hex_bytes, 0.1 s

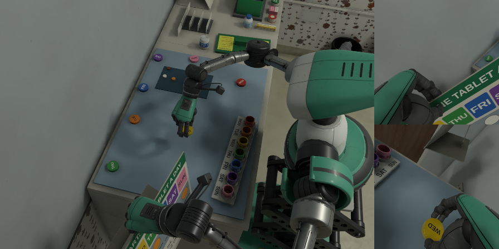R 27 1069 797, 2 100 -1, -41 0 -91, 37, tips 16 21 124, 24 73 125, 6 73 125, -10 43 56, -22 42 51. L -81 807 325, -12 99 6, 89 14 -43, 0, tips 14 -39 124, 23 -53 125, 5 -53 124, -10 -43 56, -22 -42 51. Base. Camera 1172, 2 79 61, 100 -2 0

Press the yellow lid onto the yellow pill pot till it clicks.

8987E37F68047F8736C50800800800800800800800800800800800800800800800800800800800800800FFF800800800800800800800800800800800800800800800800800800
